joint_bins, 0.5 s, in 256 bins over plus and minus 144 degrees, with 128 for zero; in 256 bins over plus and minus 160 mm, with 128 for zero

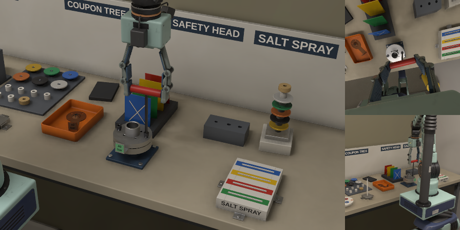R joints 19 11 -11 108 2 61 147, 401 -208 193, 0 -1 -100, 4 -100 1, 78. Torso joints 347. Base. Camera -578 -643 775, 80 30 -52, 37 -93 3

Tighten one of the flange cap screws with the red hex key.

131 127 131 128 127 128 90 126 128 128 128 128
